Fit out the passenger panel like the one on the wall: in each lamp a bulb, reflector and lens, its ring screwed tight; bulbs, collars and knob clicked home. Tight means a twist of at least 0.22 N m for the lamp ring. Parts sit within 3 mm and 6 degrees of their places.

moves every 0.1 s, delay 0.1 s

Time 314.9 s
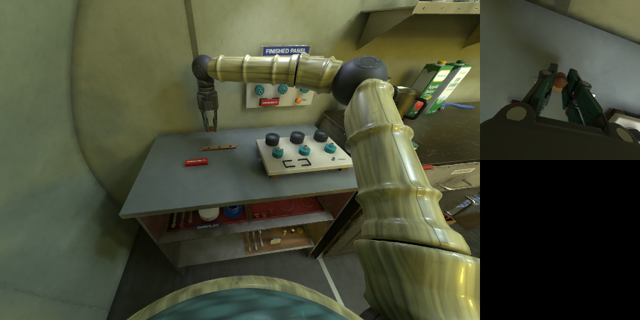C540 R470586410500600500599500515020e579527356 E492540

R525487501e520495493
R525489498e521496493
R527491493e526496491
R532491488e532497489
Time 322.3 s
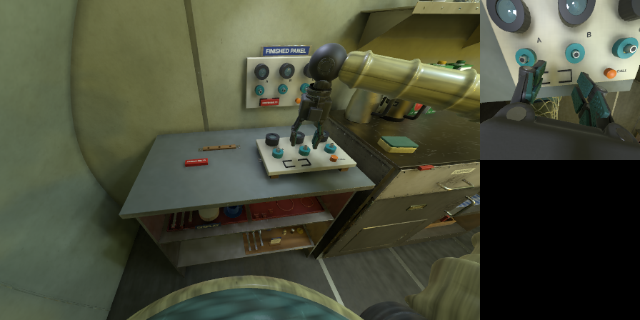C540 R554577365501600500596499473059e659537306 E492540

R446504503500519501500e465476530
R445505503500519501500e462476530
R446506503501518501500e461477528
R446508503501519500500e459479528
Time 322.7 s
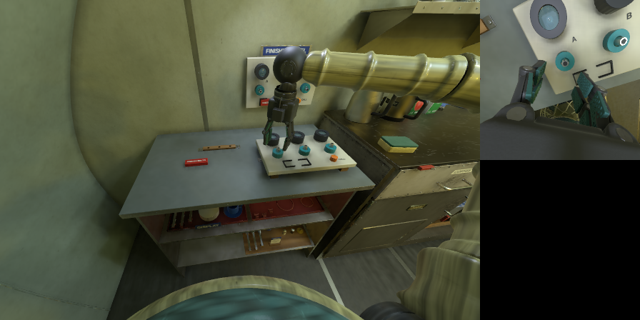C540 R528579366501600500583499445059e640524322 E492540

R446508503500519501500e457481527
R445508503500519501500e455482526
R446509503500519501500e454484524
R446509503500518501500e452485522
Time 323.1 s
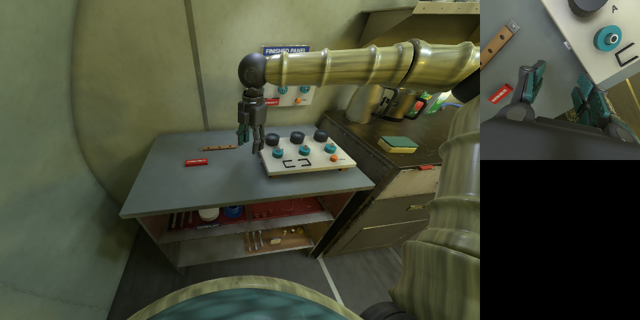C540 R508582367501600499567499426059e625518331 E492540

R447509503501517501500e451486520
R447509503501517501500e450488518
R446510503500517501500e449490517
R446510504500516500500e449491515
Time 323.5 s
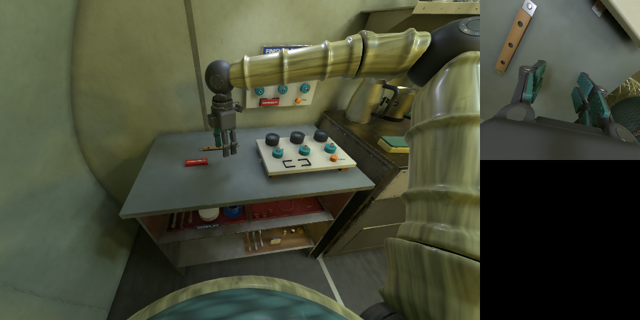C540 R482587368501600499542499409059e597510342 E492540

R448509504501515500500e449493513
R453508503501514501500e454495510
R460507502500513501500e462497507
R472505502500510501500e473498504
